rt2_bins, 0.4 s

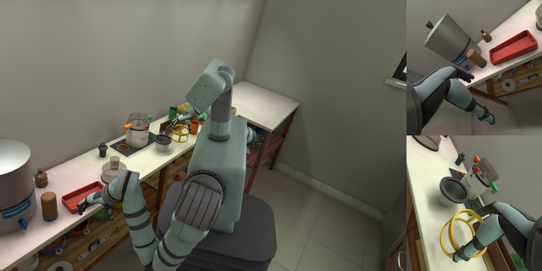R 249 -582 89, 2 0 -100, 100 10 2, 81, tips 13 -13 102, 18 91 104, 3 89 106. L 379 141 125, 0 0 -100, -100 0 0, 81, tips 13 10 103, 18 -89 104, 3 -89 105. Base. Camera 75 776 883, 3 -86 -50, -97 -14 19

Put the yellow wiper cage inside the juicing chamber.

0 131 129 141 128 128 130 15 128 128 128 128 128 128 128 128 128 128 128 128 128 128 128 0 128 128 128 128 128 128 128 128 128 128 128 128
